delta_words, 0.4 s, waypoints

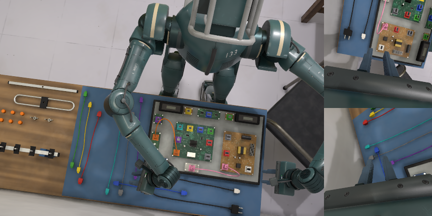R -99 1286 -6, -63 78 -2, 26 24 94, 24. L 392 1216 0, -39 92 5, 14 0 99, 26. Base. Camera 1420, 1 98 21, 100 -1 0

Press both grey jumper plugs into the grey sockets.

R left 71 down 55 near 19 tipaway 14 ccw 6 tipleft 5 L right 0 B500500500
